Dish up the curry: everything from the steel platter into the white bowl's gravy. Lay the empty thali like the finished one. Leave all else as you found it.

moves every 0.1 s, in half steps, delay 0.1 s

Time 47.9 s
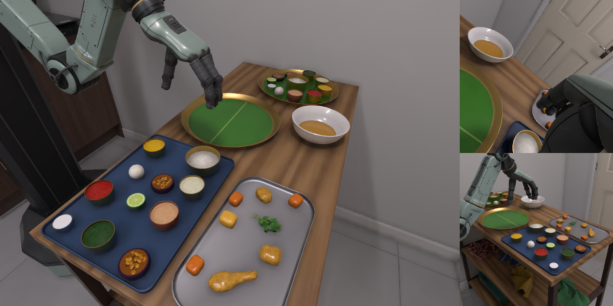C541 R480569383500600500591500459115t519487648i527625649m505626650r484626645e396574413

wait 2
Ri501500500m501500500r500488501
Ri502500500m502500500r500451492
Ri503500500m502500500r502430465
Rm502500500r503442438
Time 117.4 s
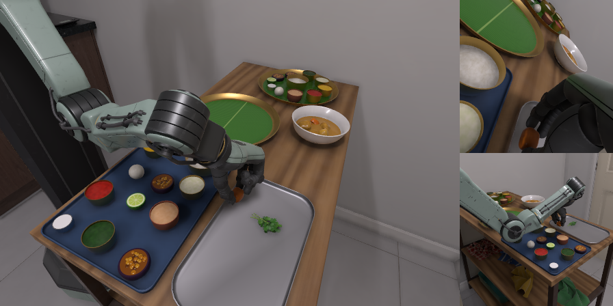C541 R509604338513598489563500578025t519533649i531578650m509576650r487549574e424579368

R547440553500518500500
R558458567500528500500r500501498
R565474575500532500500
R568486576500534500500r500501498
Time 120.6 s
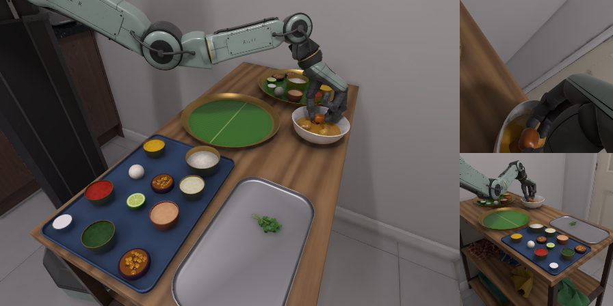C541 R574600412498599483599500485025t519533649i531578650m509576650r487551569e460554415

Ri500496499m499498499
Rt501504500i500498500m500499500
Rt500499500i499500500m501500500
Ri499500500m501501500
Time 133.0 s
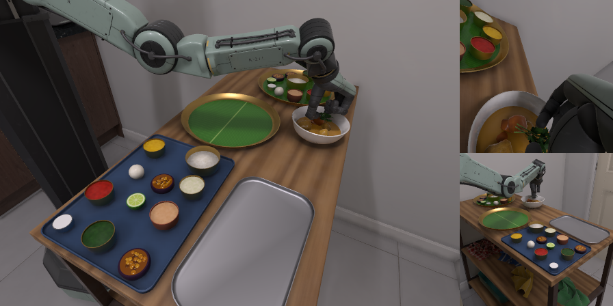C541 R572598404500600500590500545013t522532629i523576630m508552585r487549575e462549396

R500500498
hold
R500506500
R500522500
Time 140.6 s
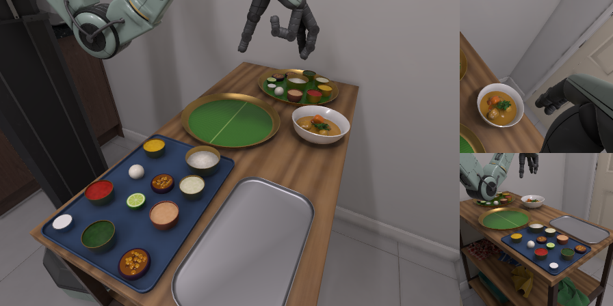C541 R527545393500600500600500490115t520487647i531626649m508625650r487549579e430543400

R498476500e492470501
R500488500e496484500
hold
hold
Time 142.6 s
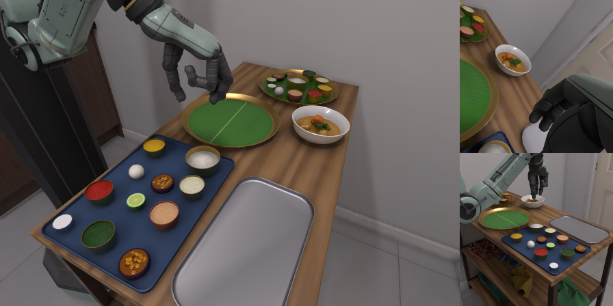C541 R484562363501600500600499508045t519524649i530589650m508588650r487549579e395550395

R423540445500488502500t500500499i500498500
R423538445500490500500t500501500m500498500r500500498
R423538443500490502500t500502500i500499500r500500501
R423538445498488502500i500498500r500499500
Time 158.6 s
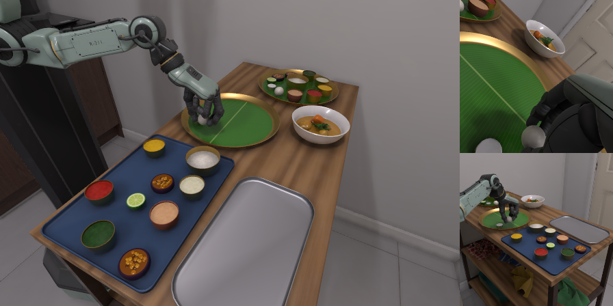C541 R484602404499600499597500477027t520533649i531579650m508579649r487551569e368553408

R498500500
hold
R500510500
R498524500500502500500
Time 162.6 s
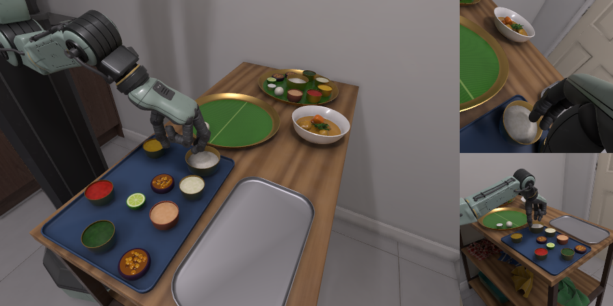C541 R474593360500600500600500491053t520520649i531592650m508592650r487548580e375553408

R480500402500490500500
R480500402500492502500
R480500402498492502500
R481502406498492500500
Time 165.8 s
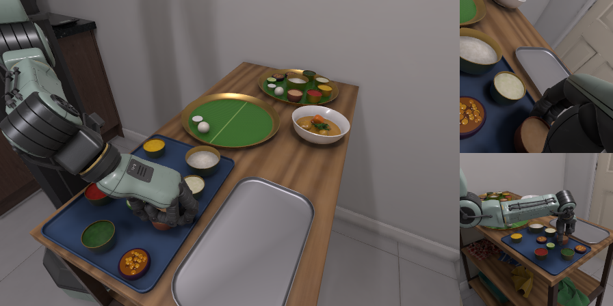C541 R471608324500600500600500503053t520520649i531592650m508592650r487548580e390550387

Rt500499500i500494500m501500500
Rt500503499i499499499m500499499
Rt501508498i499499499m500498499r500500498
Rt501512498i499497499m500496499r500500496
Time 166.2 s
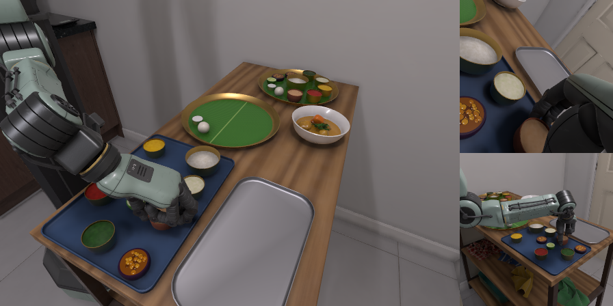C541 R471608324500600500600500503051t519520649i531590650m508590649r487548580e390550387

Ri500495500
R500496502i500494499m500495499r500500496
R500480504r500500497
R503464508r500500497
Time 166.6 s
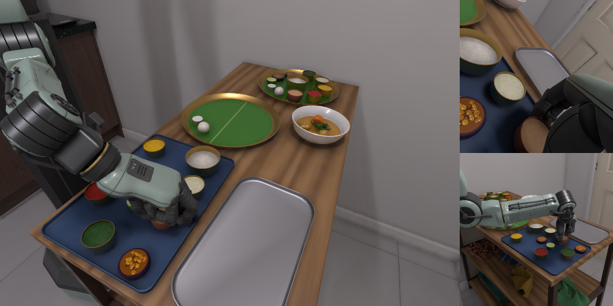C541 R471608324500600500600500503049t520522648i531590650m508590649r487548574e390550387

R511452527r500501497
R520448552
R527458573r500501497
R533472587
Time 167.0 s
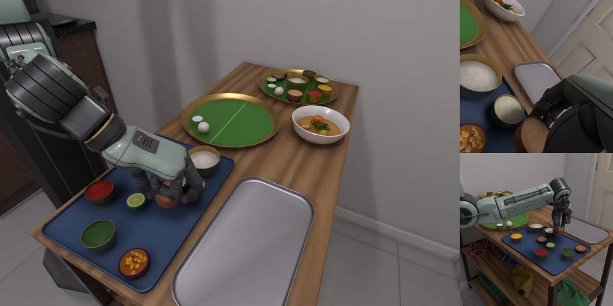C541 R474597332500600500600500503049t520522648i531590650m508590649r487549571e389551390

R533486593r500501497
R536494594
R536498594
R536500596r499501499
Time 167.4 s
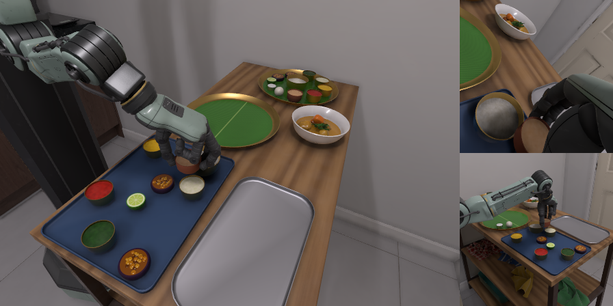C541 R482594353500600499600500503049t520522648i531590650m508590649r487550568e386552398

R536498596
R536500596
R536500594
R533502593502502500500
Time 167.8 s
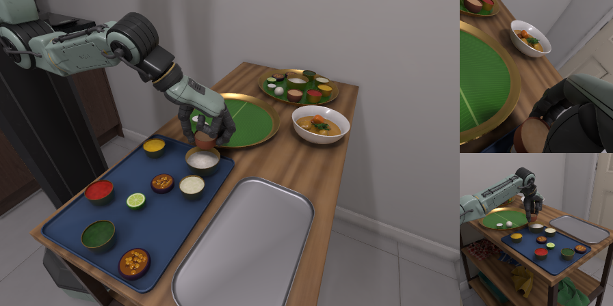C541 R490594374500600499600500503049t520522648i531590650m508590649r486551567e383553403

R533504589
R530508581
R521514560
R512516537
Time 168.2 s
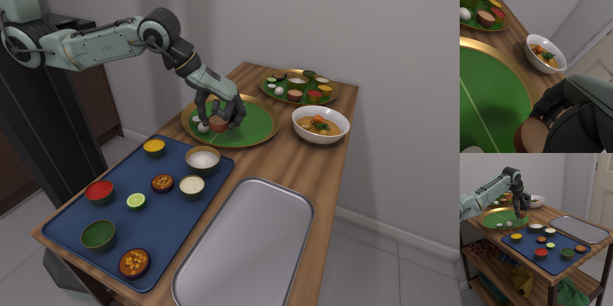C541 R497596393499600500600501502049t520522648i531590650m508590649r486551567e384553406

R506510515
R502502504
hold
hold
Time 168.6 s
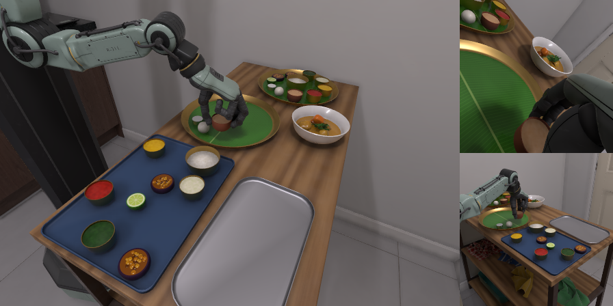C541 R498598396500600500600500502049t520522648i531590650m508590649r486551567e384553406

R498514500
R498528498500498498500
R498534498
R498534498500500500500
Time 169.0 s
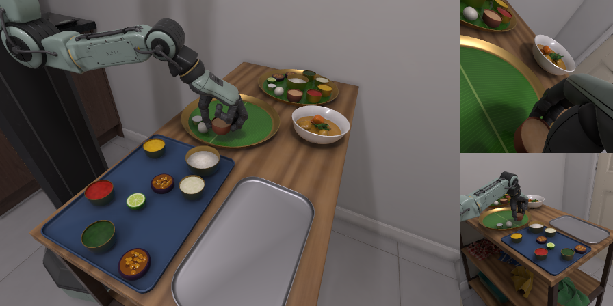C541 R498602396500600500600500503049t520522648i531590650m508590649r486551567e384553406

R500532500
R500524500
R500512500
hold
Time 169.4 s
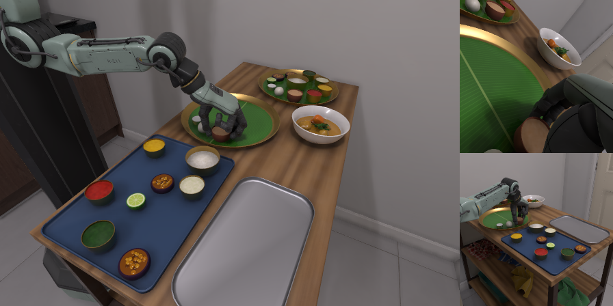C541 R498608396500600500600500503049t520522648i531590650m508590649r486551567e383553406

hold
Rt500507499i499496500m500496499
Rt500502500i500499500m500499500
Rt500499500i500501500m500501500
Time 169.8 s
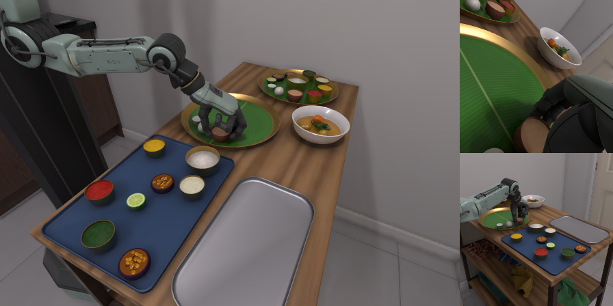C541 R498608396500600500600500503049t520522648i531590650m508590649r486551567e383553406

hold
Ri500501500m500501500
Rt500499500i500501500m500501500
Rt500497500i500503500m500503500
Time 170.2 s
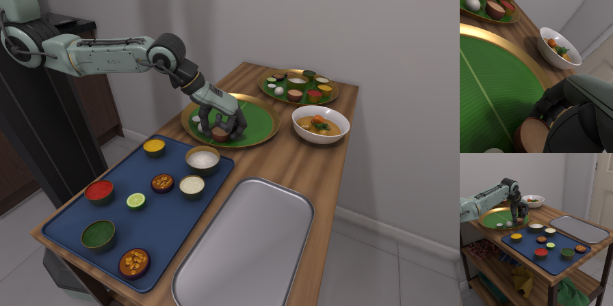C541 R498608396500600500600500503052t520520648i531591650m508591649r486551567e383553406

Rt500493500i500507500m500507500r500499504
Rt500493500i500507500m500507500r500499506
Rr501499506
Rt500498500r501499507
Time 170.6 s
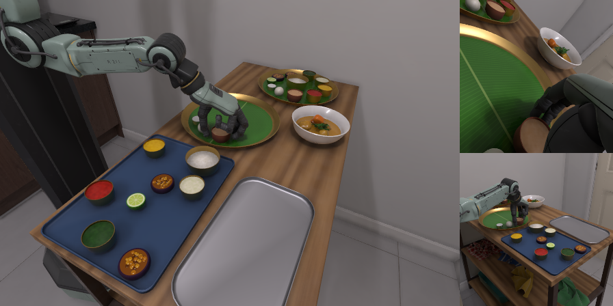C541 R498608396500600500600500503066t519513648i531598650m508598650r486550572e383553406

Rr500499506
Rr500499505
hold
R500496500
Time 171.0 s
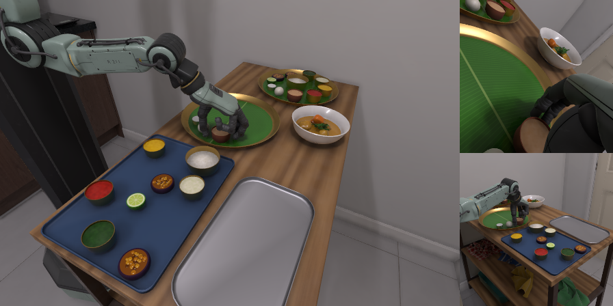C541 R498608396500600500600500503068t519512648i531599650m508599649r486549579e383553406

R500482500
R498464498
R489444491
R480434480
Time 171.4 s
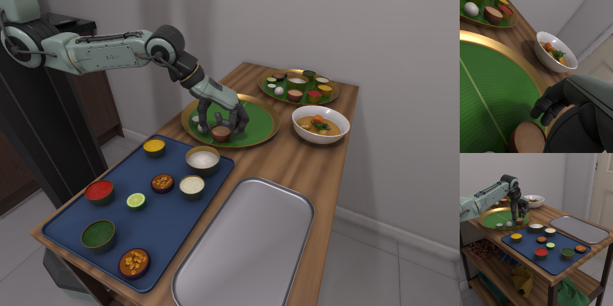C541 R497603396500600500600500503068t519512648i531599650m508599649r487549580e383553406

R461442462500496500500
R443458446500492502500
R432476436500490502500
R429490432500488502500
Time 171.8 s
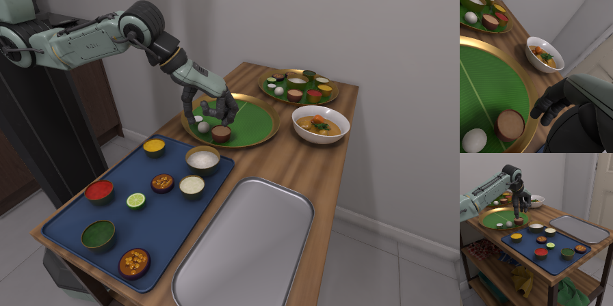C541 R488591386501600500600499507068t519512648i531599650m508599649r487549580e379553406

R427498430500488502500
R427502428498488502500
R427502428498488502500
R425502430500486502500
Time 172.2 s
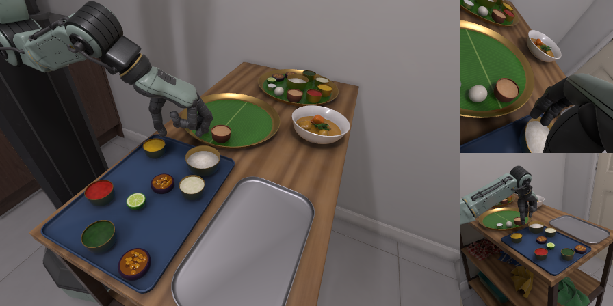C541 R472590371501600500599499516068t519512648i531599650m508599649r487549580e374553408

R425502428500486502500
R427502428498488502500
R427500428498488502500
R427500428500488502500
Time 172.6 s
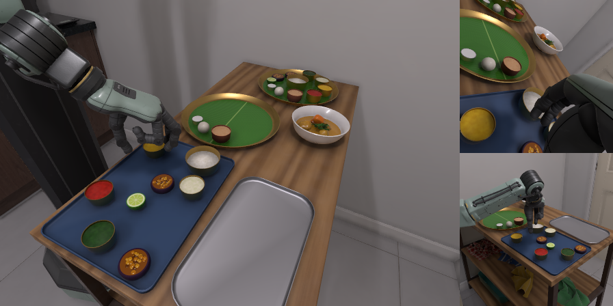C541 R455590356501600500597499525068t519512648i531599650m508599649r487549580e374553408

R427502428500488502500
R427504430498488502500
R430506434498490504500
R436510439500492504500
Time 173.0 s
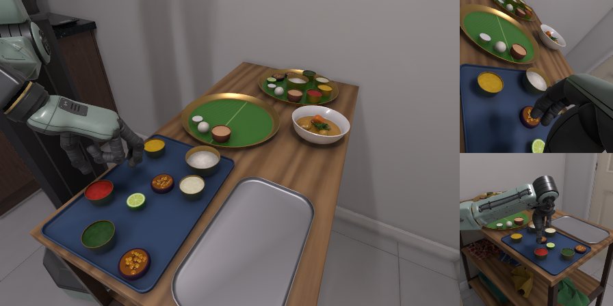C541 R439591341501600500594499534068t519512648i531599650m508599649r487549580e377553403

R452516453
R470518471
R486510486498500502500
hold
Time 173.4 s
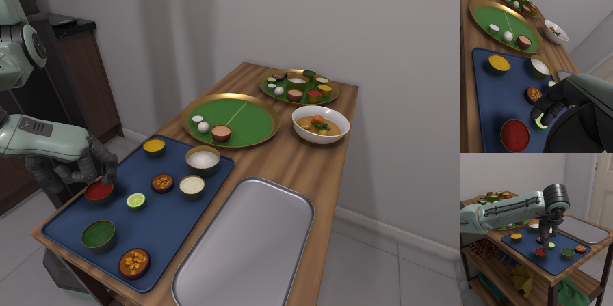C541 R430594332500600500593499537068t519512648i531599650m508599649r487549580e378553396

hold
hold
R505510509
R513520521
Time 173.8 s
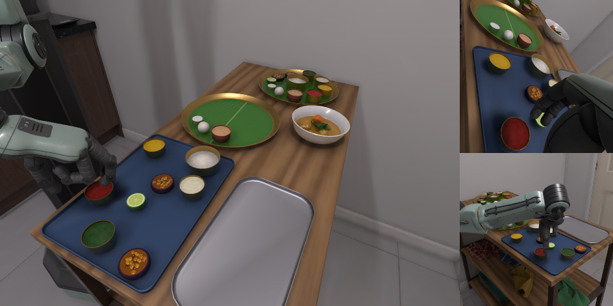C541 R430594332500600500593500537068t519512648i531599650m508599649r487549580e378553396

R515532526
R515540526
R508544517
R502540504
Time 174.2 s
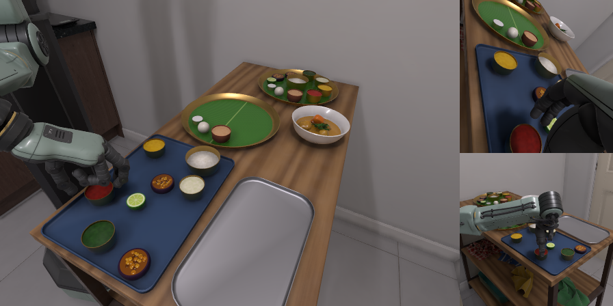C541 R433602337499600500593501537068t519512648i531599650m508599649r487549580e377553401

R500532500
R500524500
R500512500
hold
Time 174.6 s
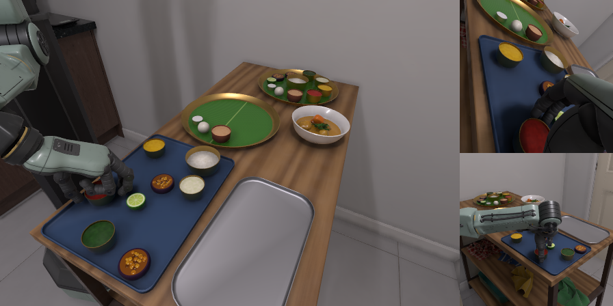C541 R433608337500600500593500537068t519512648i531599650m508599649r487549580e377553402

hold
Rt500503500i499498500m500499500
Rt500506500i499495500m500495500
Ri500495500
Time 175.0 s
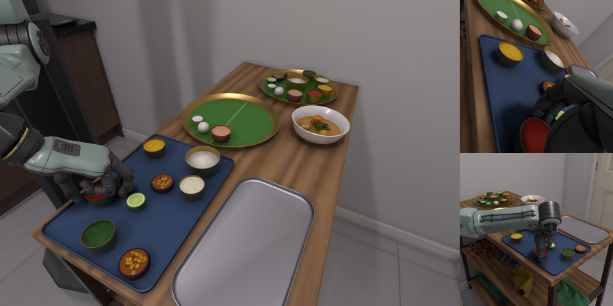C541 R433608337500600500593500537066t519514648i531598650m508599649r487549580e377553402

Rt500505500i500495500m500495500
Rt500504500i500495500m500495500
Rt500504500i500495500m500495500
Rt500504500i500495500m500496500
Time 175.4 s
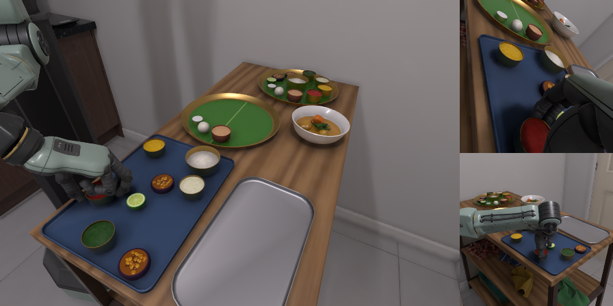C541 R433608337500600500593500537053t520519648i531591650m508592650r487549580e377553402

Rt500499500i501500500m500495500
Rt500503500i500499500m500499500
Rt500507499i499498499m500499499r500500497
R500498500t501512499i499495499m500498499
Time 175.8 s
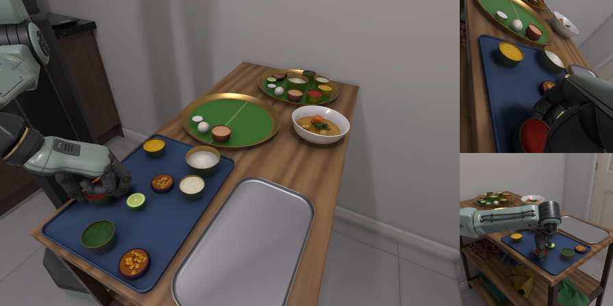C541 R433608337500600500593500537051t520519649i531590650m508590650r487549579e377553402

R502482502t501510499m500496499r500500496
R507462505t501510499i500494500m500495499r500500497
R526450519m500494499r500500497
R546448535500498500500r500500497
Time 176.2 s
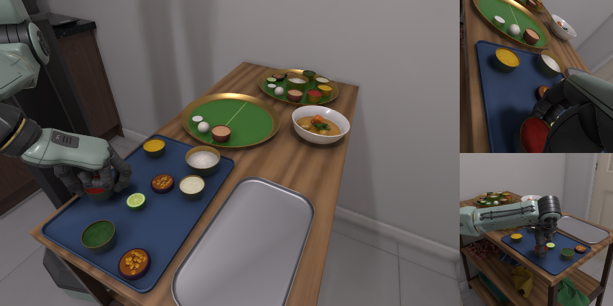C541 R435603338500600500593500536049t520521649i531589650m508590649r487549575e377553402

R564458549500492500500t500510499r500501497
R577472555500488498500
R584484558502486498500m500495499r500501497
R584494560502486498500
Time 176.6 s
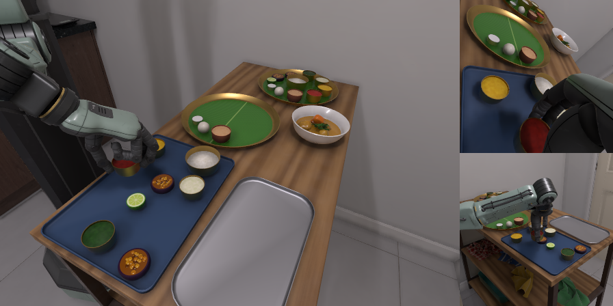C541 R450595349500600499591501542049t519521649i531589650m508589650r487550571e378553403

R584498562502486498500r500501497
R584498560502486498500
R584500560502484498500
R586500560502484498500
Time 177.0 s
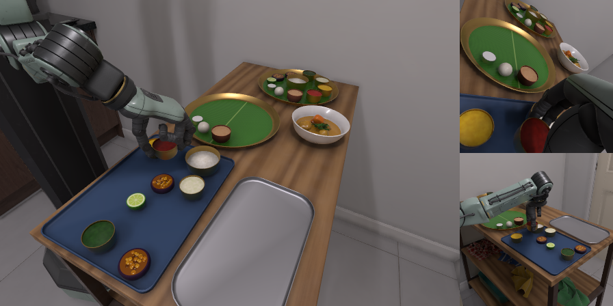C541 R468594363499600499585501552049t519521649i531589650m509589650r487551568e382553400

R586500560502486498500
R586498560500486498500
R584498562500484498500
R584498562502484498500
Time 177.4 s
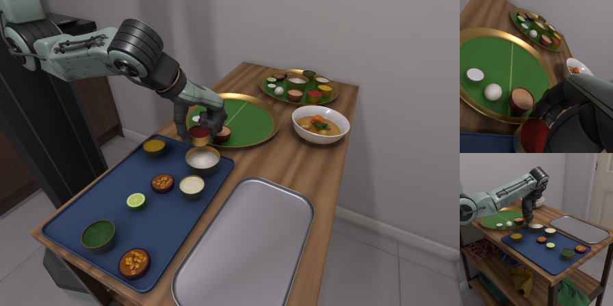C541 R487594376499600499578501562049t519521649i531589650m509589650r487551568e392551397

R586500560502486498500
R584502558502486498500
R581504557502488498500
R575506551502492496500
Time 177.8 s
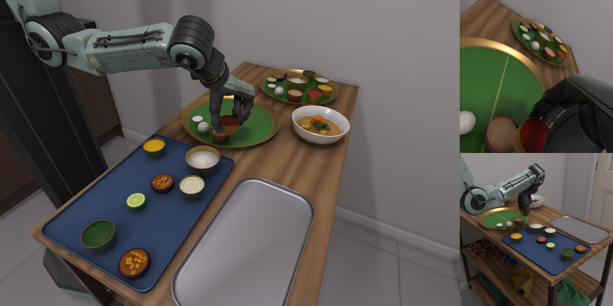C541 R505595390499600500571501570049t519521649i531589650m509589650r487551568e406547395

R555512538500496496500
R533516524500498498500
R515510510
hold
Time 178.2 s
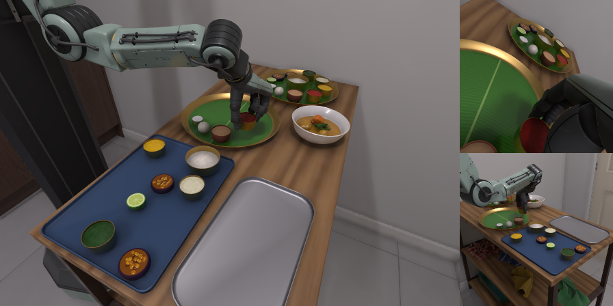C541 R516598398500600499569501573049t519521649i531589650m509589650r487551568e416544396

R500500498
hold
R500502500
R502514500
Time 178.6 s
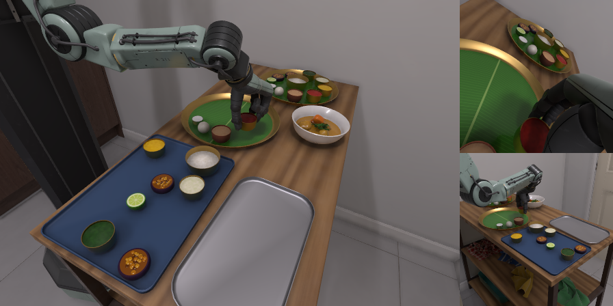C541 R516598398500600500569500573049t519521649i531589650m509589650r487551568e416544396

R502528500
R500534500502502500500
R500536500
R500532500500500500500
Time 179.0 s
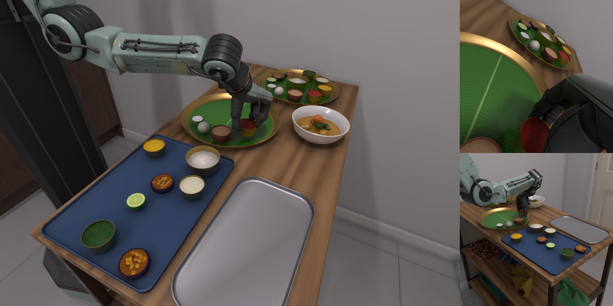C541 R516604398500600501569499572049t519521649i531589650m509589650r487551568e417543396

R500524500
R500512500
hold
hold
